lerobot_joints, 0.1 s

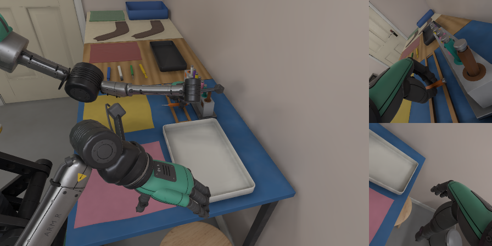R joints 41 39 -20 122 34 -99 35, 516 -210 930, 0 0 -100, 100 0 0, 96, tips 15 -12 123, 21 106 124, 4 106 125, -13 107 122, -28 104 102. L joints 62 0 -24 47 -34 -114 98, 617 279 814, -6 28 -96, 10 -95 -29, 8, tips 14 -35 125, 25 -57 126, 6 -59 125, -10 -40 63, -21 -39 57. Torso joints 206. Base. Camera 478 -461 1349, 16 75 -64, 98 -17 5
{"right_j1.pos": 41.3, "right_j2.pos": 39.3, "right_j3.pos": -20.0, "right_j4.pos": 122.3, "right_j5.pos": 34.5, "right_j6.pos": -98.8, "right_j7.pos": 34.7, "right_grip.pos": 100, "right_thumb_x.pos": 15.0, "right_thumb_y.pos": -12.0, "right_thumb_z.pos": 123.1, "right_index_x.pos": 21.1, "right_index_y.pos": 105.6, "right_index_z.pos": 124.2, "right_middle_x.pos": 4.0, "right_middle_y.pos": 106.3, "right_middle_z.pos": 125.3, "right_ring_x.pos": -12.5, "right_ring_y.pos": 106.7, "right_ring_z.pos": 121.6, "right_little_x.pos": -28.1, "right_little_y.pos": 104.4, "right_little_z.pos": 102.2, "left_j1.pos": 62.2, "left_j2.pos": 0.3, "left_j3.pos": -23.9, "left_j4.pos": 46.7, "left_j5.pos": -34.1, "left_j6.pos": -113.6, "left_j7.pos": 97.8, "left_grip.pos": 9, "left_thumb_x.pos": 14.2, "left_thumb_y.pos": -34.8, "left_thumb_z.pos": 124.6, "left_index_x.pos": 24.5, "left_index_y.pos": -56.8, "left_index_z.pos": 126.1, "left_middle_x.pos": 5.8, "left_middle_y.pos": -59.4, "left_middle_z.pos": 125.2, "left_ring_x.pos": -9.6, "left_ring_y.pos": -40.2, "left_ring_z.pos": 62.6, "left_little_x.pos": -21.4, "left_little_y.pos": -39.4, "left_little_z.pos": 56.5, "t1.pos": 206.0, "forward.pos": 0.0, "left.pos": 0.0, "turn_left.pos": 0.0}

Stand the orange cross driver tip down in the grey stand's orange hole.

{"right_j1.pos": 41.3, "right_j2.pos": 39.3, "right_j3.pos": -20.1, "right_j4.pos": 122.3, "right_j5.pos": 34.5, "right_j6.pos": -98.8, "right_j7.pos": 34.8, "right_grip.pos": 100, "right_thumb_x.pos": 14.9, "right_thumb_y.pos": -12.0, "right_thumb_z.pos": 123.1, "right_index_x.pos": 21.1, "right_index_y.pos": 105.6, "right_index_z.pos": 124.3, "right_middle_x.pos": 3.9, "right_middle_y.pos": 106.3, "right_middle_z.pos": 125.3, "right_ring_x.pos": -12.6, "right_ring_y.pos": 106.7, "right_ring_z.pos": 121.6, "right_little_x.pos": -28.1, "right_little_y.pos": 104.3, "right_little_z.pos": 102.2, "left_j1.pos": 56.1, "left_j2.pos": 5.8, "left_j3.pos": -22.7, "left_j4.pos": 64.1, "left_j5.pos": -33.8, "left_j6.pos": -113.3, "left_j7.pos": 95.4, "left_grip.pos": 0, "left_thumb_x.pos": 15.5, "left_thumb_y.pos": -43.5, "left_thumb_z.pos": 122.3, "left_index_x.pos": 23.2, "left_index_y.pos": -51.1, "left_index_z.pos": 124.3, "left_middle_x.pos": 5.6, "left_middle_y.pos": -55.6, "left_middle_z.pos": 123.7, "left_ring_x.pos": -9.6, "left_ring_y.pos": -40.2, "left_ring_z.pos": 59.9, "left_little_x.pos": -20.4, "left_little_y.pos": -40.4, "left_little_z.pos": 55.1, "t1.pos": 206.0, "forward.pos": 0.0, "left.pos": 0.0, "turn_left.pos": 0.0}
